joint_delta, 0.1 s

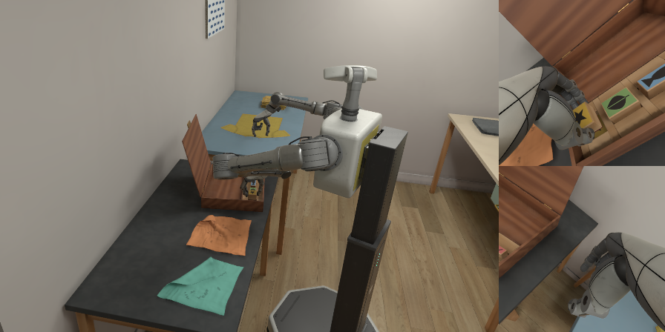R joints 43 63 -33 79 88 -67 -17, 696 -457 194, -14 5 -99, 83 55 -9, 34, tips 13 16 134, 16 85 135, 7 47 80, -11 43 71. L joints 68 20 -100 117 36 -106 145, 482 -26 79, 0 0 -100, -89 -46 0, 38, tips 14 -23 134, 25 -77 135, 7 -77 135, -11 -76 132. Torso joints 786. Base. Camera -367 1445 1118, 45 -76 -46, -85 -53 4

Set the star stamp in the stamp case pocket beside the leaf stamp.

Rt499500500i500500500m500500500r500500501 L499498497497499502497485t500483496i499508498m500503499r499504500 B500500500
